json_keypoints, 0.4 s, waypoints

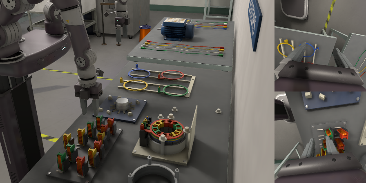R 409 -196 87, 0 0 -100, 100 7 0, 38. L 298 476 188, 0 0 -100, 0 100 0, 94. Base. Camera 893 -1087 687, -27 85 -46, 95 30 -1
{"right": {"points": [409.7, -196.8, 207.2, 380.6, -198.6, 87.2, 438.0, -194.4, 87.1]}, "left": {"points": [298.0, 475.9, 308.1, 297.8, 532.9, 188.2, 297.8, 418.9, 188.1]}, "base": [0.0, 0.0, 0.000]}

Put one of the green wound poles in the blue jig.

{"right": {"points": [442.5, -190.8, 207.9, 413.8, -193.8, 87.9, 471.0, -187.8, 87.9]}, "left": {"points": [297.5, 475.1, 309.0, 297.3, 532.2, 189.0, 297.3, 418.2, 188.9]}, "base": [0.2, 0.2, 0.000]}
